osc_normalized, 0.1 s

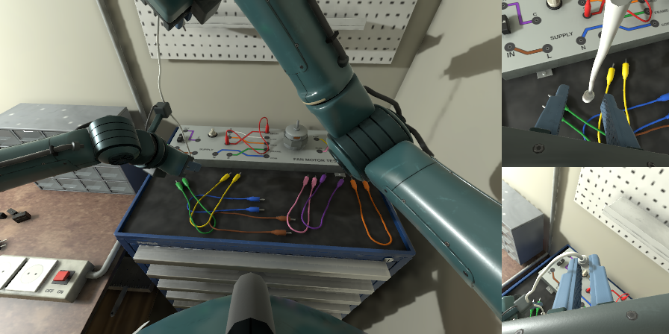R 541 114 1366, 78 36 -51, 60 -67 45, 11. L 511 154 1069, 60 -27 -76, -51 -85 -10, 40. Base. Head 0 43. Camera 112 0 1427, 73 0 -68, 0 -100 0

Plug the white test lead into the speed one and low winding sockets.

[0.000, 0.000, 0.000, 0.000, 0.000, 0.000, 1.00, 0.003, -0.005, -0.006, 0.000, 0.000, 0.000, 0.28, 0.000, 0.000, 0.000, 0.000, 0.000]
